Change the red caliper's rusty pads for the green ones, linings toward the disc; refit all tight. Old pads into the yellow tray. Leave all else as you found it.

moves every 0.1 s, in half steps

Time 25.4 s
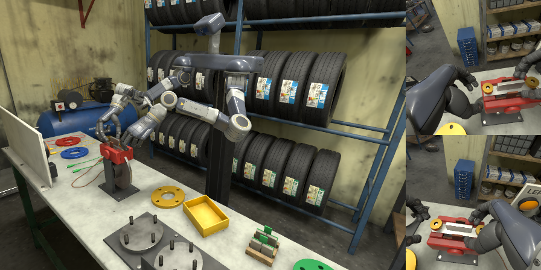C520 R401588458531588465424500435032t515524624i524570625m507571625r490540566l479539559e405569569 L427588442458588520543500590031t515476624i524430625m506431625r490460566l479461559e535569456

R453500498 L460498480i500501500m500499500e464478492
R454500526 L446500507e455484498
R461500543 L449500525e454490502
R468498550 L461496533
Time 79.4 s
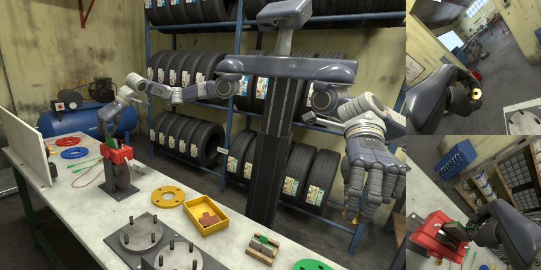C520 R404580450476595519441501420000t515540624i524554625m506554625r490542556l478542551e462553530 L561560320482590459538544581018t515470624i523436625m506437625r490457556l478458551e654551380

R508510499503500506500e500498500
R508516499503500504500
R508522501503500504500t500513496r500501500
R508528501
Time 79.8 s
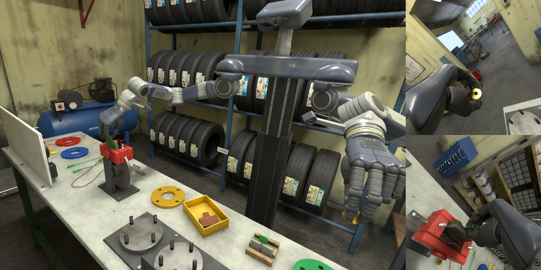C520 R405584449473594521441501420000t515540624i524554625m506554625r490542556l478542551e462554530 L561560320482590459538544581018t515470624i523436625m506437625r490457556l478458551e654551380

R507530503
R505524503
R502516502
R502506502
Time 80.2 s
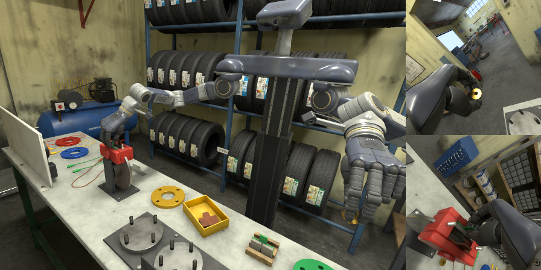C520 R405590449472594521441501420000t515540624i524554625m506554625r490543556l478542551e464558531 L561560320482590459538544581018t515470624i523436625m506437625r490457556l478458551e654551380

hold
hold
R502502502500498500500t501510496i499495498m500495498
Rt500503499i500498499m500498499
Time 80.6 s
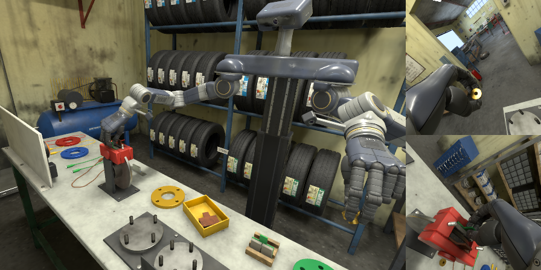C520 R406590449472594521441500419000t515540624i523554625m506554625r490543556l478542551e464558531 L561560320482590459538544581018t515470624i523436625m506437625r490457556l478458551e654551380

Rt500499500i500501500m500501500
R502500502t500498500i500502500m500502500
R502492502t500497500i500504500m500504500
R502480502500502500500t500496500i500505500m500505500
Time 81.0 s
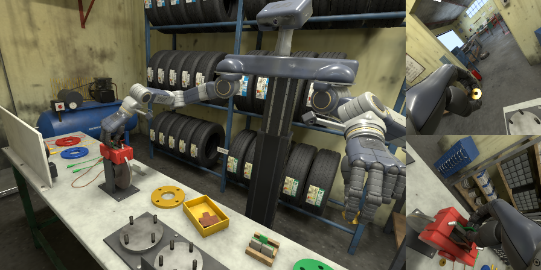C520 R406590449472594521441501419004t515537625i523556625m506556625r490543556l478542551e464557531 L561560320482590459538544581018t515470624i523436625m506437625r490457556l478458551e654551380

R505460505t500489500i500512500m500511500r500498504l500498504e492478501
R511446514i500509501r500499504l500499503e493470509
R524456530500502502500i500507501r500498507l501498506e506480523
R531474539501504504500l501500503
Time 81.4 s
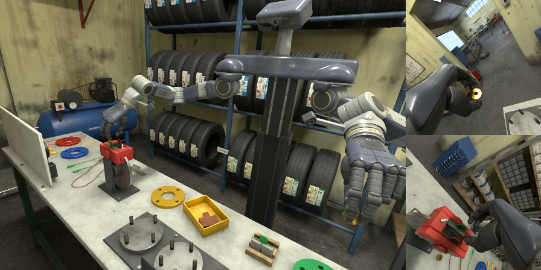C520 R408581453472593522440500420025t515527625i523566625m506567625r490541560l478540554e464553534 L561560320482590459538544581018t515470624i523436625m506437625r490457556l478458551e654551380

R521496529501502504500r500500503l500500503
R510512512502500502500r500500502l500500502
Rr500500502
R500504500
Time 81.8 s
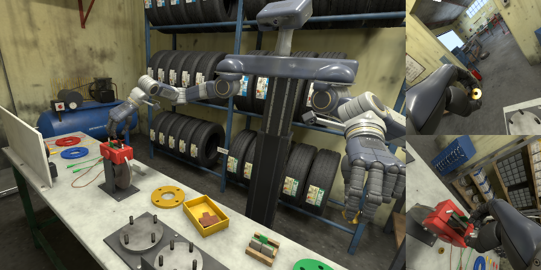C520 R411581456470593523439500420026t515526625i523567626m506567625r490541565l478540558e466554537 L561560320482590459538544581018t515470624i523436625m506437625r490457556l478458551e654551380

Rr500500502l501500501
Rr500500501
hold
Rl500499501
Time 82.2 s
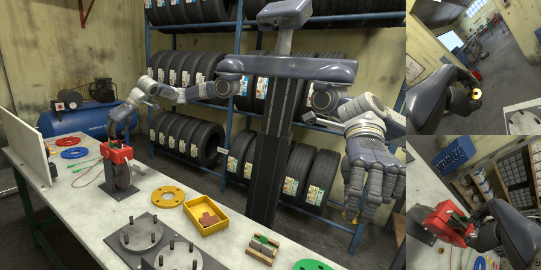C520 R411582456470593523439500421026t515526625i523567626m506567625r490540566l479540559e466554537 L561560320482590459538544581018t515470624i523436625m506437625r490457556l478458551e654551380

R502504502t500506500i500494500m500495500
R502512502
R503520504498502500500t500506500i500494500m500495500
R503528504t500505500i500494500m500495500
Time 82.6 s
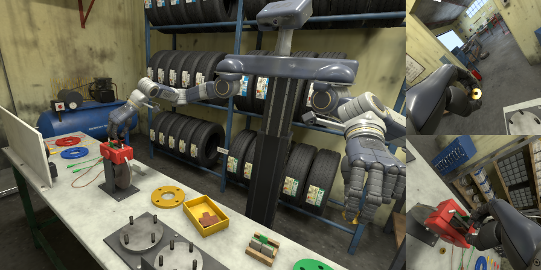C520 R411584456470593523439500421017t515531625i523562626m506563625r490540566l479539560e467556537 L561560320482590459538544581018t515470624i523436625m506437625r490457556l478458551e654551380

R502530502t500505500i500494500m500495500
R502522502t500505500i500494500m500495500
R502512502t500505500i500493500m500495500
R502504502t500505500i500494500m500495500
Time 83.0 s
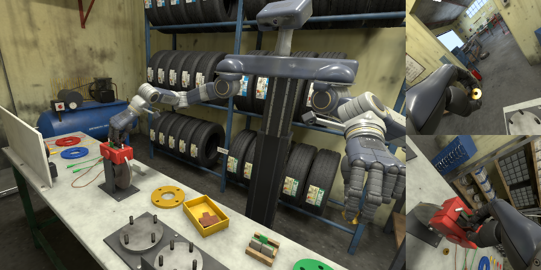C520 R411590457470593522439499421004t515537625i524555626m506556625r490540566l479539560e469560537 L561560320482590459538544581018t515470624i523436625m506437625r490457556l478458551e654551380

Rt500505500i500497499m500495500
R502500502t500503498i499495498m500499499
Rt501509496i499493497m500498498r500500499l500501499
Rt502515494i498492497m500496497r500500497l501500497
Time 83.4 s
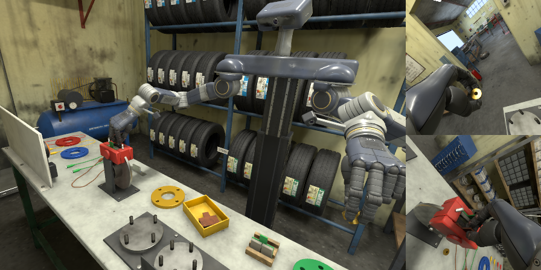C520 R411590456470593522439499421001t515537625i524551626m506553625r490540566l479539560e469560537 L561560320482590459538544581018t515470624i523436625m506437625r490457556l478458551e654551380

Rt502518494m500495497
Rt502517494m500496498r500500497l501501497
R503492504r500500497l501501497
R502478502e490478500
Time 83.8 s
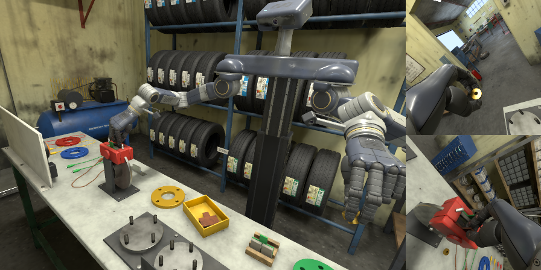C520 R411590457471593522439499421000t515538624i524551626m506552624r490540562l479540556e469560537 L561560320482590459538544581018t515470624i523436625m506437625r490457556l478458551e654551380

R502460502r500500497l500500498e486470498
R505444503
R504432501500496500500r500501497l500500498
R506422497498494498500
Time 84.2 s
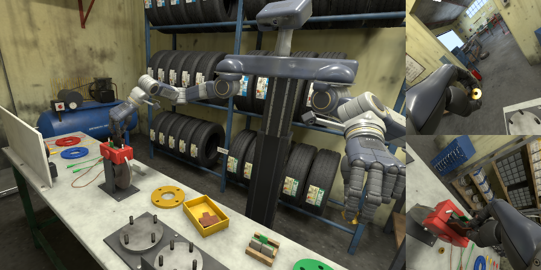C520 R411579457470593522439499420000t515538625i524551626m506552624r490540559l479540553e466553537 L561560320482590459538544581018t515470624i523436625m506437625r490457556l478458551e654551380

R518422485491488493500
R537430467482482491500i499496498m499494497r500501498l500501499e491480495
R553450456478476492500e497500496
R565476452477474494500e506524497
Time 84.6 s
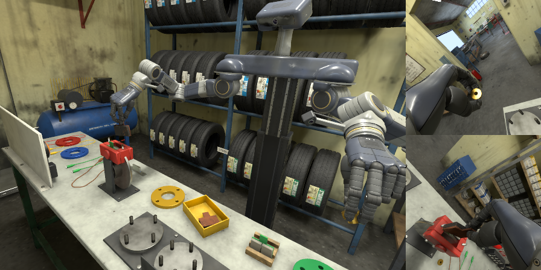C520 R417566451473596510448494415000t513538624i524550625m506554625r490542557l479540552e464549537 L561560320482590459538544581018t515470624i523436625m506437625r490457556l478458551e654551380

R571498451475474498500t504516495r499501499l500501499e514544500
R571514453478472500500e520552501
R573524455482470501500e522554498
R578532456485468505500e525556494
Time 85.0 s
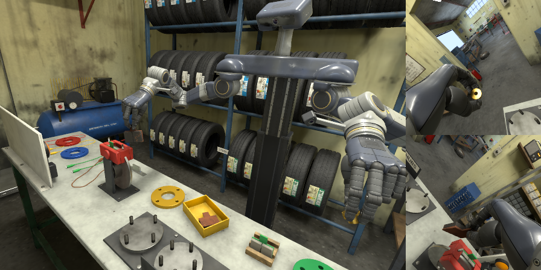C520 R434567438475596486470479407000t514538625i524550625m506554625r490542556l478542551e468560536 L561560320482590459538544581018t515470624i523436625m506437625r490457556l478458551e654551380

R582538456491466506500e521548490
R584542455497466505500e512534486
R584544455501466504500e505528481
R582548457501464506500t505516494m500493496e503526479
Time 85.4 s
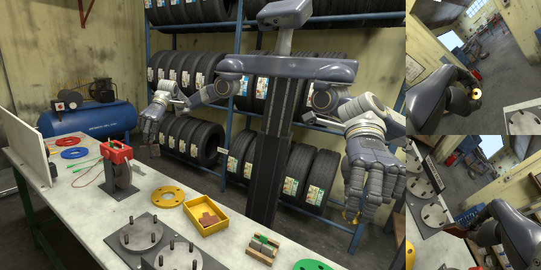C520 R452577427476594476496475403000t514538625i524550625m506554625r490542556l478542551e472569534 L561560320482590459538544581018t515470624i523436625m506437625r490457556l478458551e654551380

R581550462503464506500
R581550464503466504500
R579552464502466498500
R577554466499466492500
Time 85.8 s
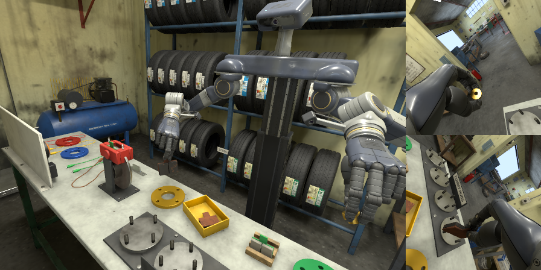C520 R470589418481594472523477405000t514538624i524550625m507554624r490542556l478542551e472574528 L561560320482590459538544581018t515470624i523436625m506437625r490457556l478458551e654551380

R574554471496468489500e513526482
R573554473491470483500e518528485
R569554474489472482500
R567552476484474480500
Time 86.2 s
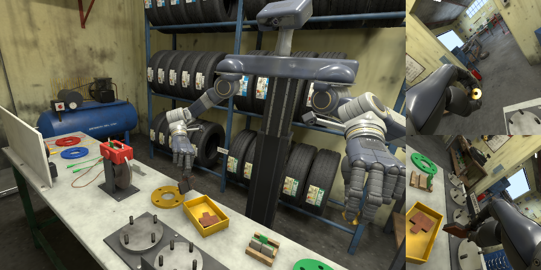C520 R485600411497594466539470413000t514538624i524550625m507554624r490542556l478542551e477581525 L561560320482590459538544581018t515470624i523436625m506437625r490457556l478458551e654551380

R567552478482476481500
R568554480483480485500
R558546482486484490500t506517494i499497499
R541532489491490495500
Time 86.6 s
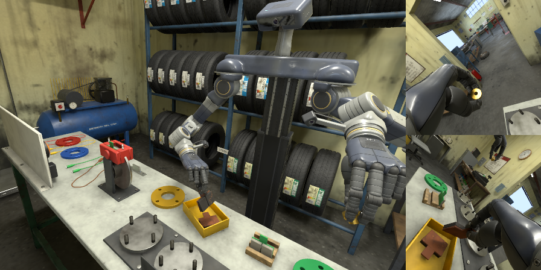C520 R502613405516588455549453426000t514538625i524550625m507554624r490542556l478542551e487591522 L561560320482590459538544581018t515470624i523436625m506437625r490457556l478458551e654551380

R522516496496496499500
R506504501498498500500
R501500504
hold
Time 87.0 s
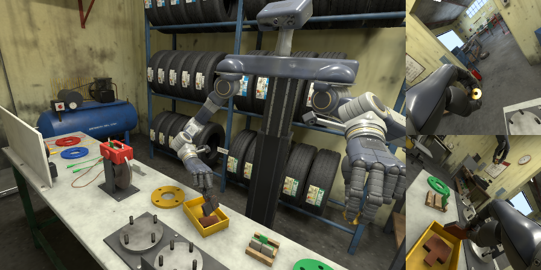C520 R504616404517587453550451429000t515538624i524551626m507554624r490542556l478542551e489592521 L561560320482590459538544581018t515470624i523436625m506437625r490457556l478458551e654551380

hold
hold
hold
R498498502
hold
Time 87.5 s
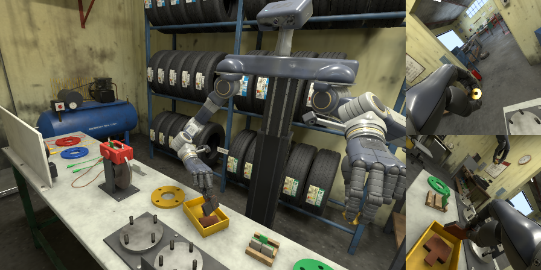C520 R505616404517587454550452428000t515538624i524551626m507554624r490542556l478542551e489592521 L561560320482590459538544581018t515470624i523436625m506437625r490457556l478458551e654551380

R499498504
hold
hold
R500508502
